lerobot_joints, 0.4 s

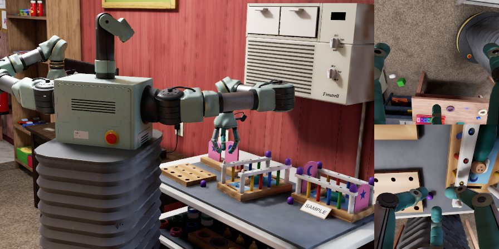R joints 103 69 -103 125 -120 105 4, 378 -339 159, 0 -1 -100, -95 -31 0, 30, tips 0 -23 146, 20 11 147, -20 11 146. L joints 98 71 -71 117 -133 147 -99, 369 372 288, 0 0 -100, 0 -100 0, 142, tips 0 82 147, 71 -41 147, -71 -41 147. Torso joints 313. Base. Camera -1393 -652 669, 94 25 -23, 26 -97 2
{"right_j1.pos": 103.0, "right_j2.pos": 68.9, "right_j3.pos": -102.7, "right_j4.pos": 125.3, "right_j5.pos": -120.3, "right_j6.pos": 105.5, "right_j7.pos": 4.2, "right_grip.pos": 21, "right_thumb_x.pos": 0.0, "right_thumb_y.pos": -23.4, "right_thumb_z.pos": 146.4, "right_index_x.pos": 20.3, "right_index_y.pos": 11.4, "right_index_z.pos": 147.0, "right_middle_x.pos": -20.0, "right_middle_y.pos": 11.4, "right_middle_z.pos": 146.3, "left_j1.pos": 98.2, "left_j2.pos": 70.8, "left_j3.pos": -71.0, "left_j4.pos": 117.3, "left_j5.pos": -133.4, "left_j6.pos": 146.7, "left_j7.pos": -99.0, "left_grip.pos": 100, "left_thumb_x.pos": 0.0, "left_thumb_y.pos": 82.0, "left_thumb_z.pos": 146.6, "left_index_x.pos": 71.1, "left_index_y.pos": -41.1, "left_index_z.pos": 146.5, "left_middle_x.pos": -71.1, "left_middle_y.pos": -41.0, "left_middle_z.pos": 146.5, "t1.pos": 313.0, "forward.pos": 0.0, "left.pos": 0.0, "turn_left.pos": 0.0}

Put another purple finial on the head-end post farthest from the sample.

{"right_j1.pos": 94.3, "right_j2.pos": 64.2, "right_j3.pos": -99.6, "right_j4.pos": 135.1, "right_j5.pos": -124.9, "right_j6.pos": 102.4, "right_j7.pos": 38.3, "right_grip.pos": 21, "right_thumb_x.pos": 0.0, "right_thumb_y.pos": -23.0, "right_thumb_z.pos": 146.4, "right_index_x.pos": 20.1, "right_index_y.pos": 11.5, "right_index_z.pos": 147.0, "right_middle_x.pos": -20.2, "right_middle_y.pos": 11.4, "right_middle_z.pos": 146.2, "left_j1.pos": 98.1, "left_j2.pos": 70.8, "left_j3.pos": -70.9, "left_j4.pos": 117.3, "left_j5.pos": -133.4, "left_j6.pos": 146.7, "left_j7.pos": -99.0, "left_grip.pos": 100, "left_thumb_x.pos": 0.0, "left_thumb_y.pos": 82.0, "left_thumb_z.pos": 146.6, "left_index_x.pos": 71.1, "left_index_y.pos": -41.1, "left_index_z.pos": 146.5, "left_middle_x.pos": -71.1, "left_middle_y.pos": -41.0, "left_middle_z.pos": 146.5, "t1.pos": 313.1, "forward.pos": -0.1, "left.pos": 0.0, "turn_left.pos": 0.0}
